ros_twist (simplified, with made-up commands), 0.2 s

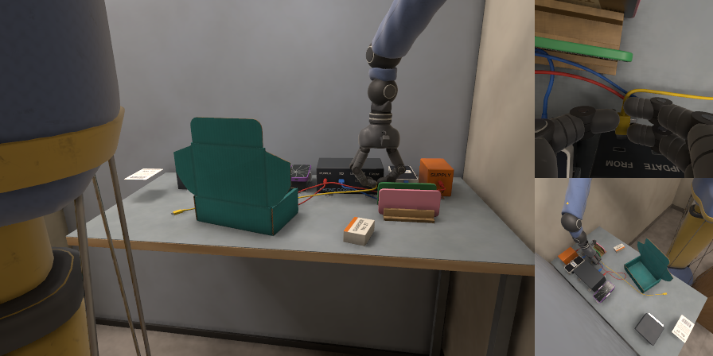R 335 -858 49, -2 5 -100, 47 88 3, 6, tips 0 -16 159, 15 9 161, -15 14 160. Base. Camera -478 -249 400, 90 -31 -31, -34 -94 -5

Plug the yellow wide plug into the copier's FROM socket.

twist: {linear: {x: 0.009, y: -0.002, z: 0.001}, angular: {x: -0.03, y: -0.02, z: 0.00}}
gripper: {position: 0.000}
thumb: {thumb_x: 0.000, thumb_y: 0.000, thumb_z: 0.000}
index: {index_x: 0.000, index_y: 0.000, index_z: 0.000}
middle: {middle_x: 0.000, middle_y: 0.000, middle_z: 0.000}
cmd_vel: {linear: {x: 0.000, y: 0.000}, angular: {z: 0.00}}
